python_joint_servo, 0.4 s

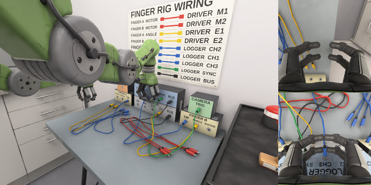R joints -19 40 23 41 133 131 62, 627 -4 99, 0 0 -100, 1 100 0, 0, tips 19 -7 131, 18 5 131, -18 11 129, -18 -11 129. L joints 16 -17 66 61 125 141 18, 465 311 60, 0 0 -100, 1 100 0, 21, tips 18 18 131, 18 -19 130, -18 -18 131, -18 18 131. Torso joints 722. Base. Camera 86 -402 370, 73 61 -32, 65 -76 1
right.servo_j([-0.338, 0.691, 0.408, 0.715, 2.316, 2.282, 1.090])
right.gripper.move(0.000)
right.move_thumb(0.019, -0.007, 0.131)
right.move_index(0.018, 0.005, 0.131)
right.move_middle(-0.018, 0.011, 0.129)
right.move_ring(-0.018, -0.011, 0.129)
left.servo_j([0.285, -0.305, 1.157, 1.061, 2.180, 2.467, 0.319])
left.gripper.move(0.021)
left.move_thumb(0.018, 0.018, 0.131)
left.move_index(0.018, -0.019, 0.130)
left.move_middle(-0.018, -0.018, 0.131)
left.move_ring(-0.018, 0.018, 0.131)
torso.move(0.722)
base.move(0.000, 0.000, 0.000)

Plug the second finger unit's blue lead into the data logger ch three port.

right.servo_j([-0.331, 0.767, 0.348, 0.669, 2.348, 2.231, 1.115])
right.move_thumb(0.019, 0.011, 0.116)
right.move_index(0.018, -0.020, 0.109)
right.move_middle(-0.018, -0.014, 0.112)
right.move_ring(-0.018, 0.014, 0.112)
left.servo_j([0.284, -0.298, 1.153, 1.057, 2.181, 2.466, 0.320])
left.move_index(0.018, -0.018, 0.130)
